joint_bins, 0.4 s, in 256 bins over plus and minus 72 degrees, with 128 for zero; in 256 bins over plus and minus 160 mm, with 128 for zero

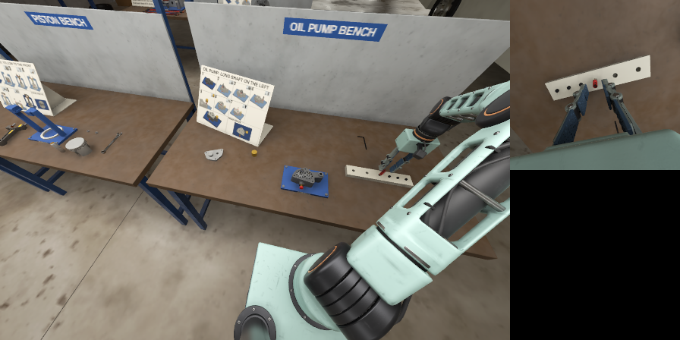R joints 40 49 14 77 -13 56 -23, 540 -314 82, 0 0 -100, 0 100 0, 33. Torso joints 396. Base. Camera -9 151 671, 56 13 -82, 22 -98 0

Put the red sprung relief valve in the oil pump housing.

128 130 128 128 128 126 128 44 128 128 128 128
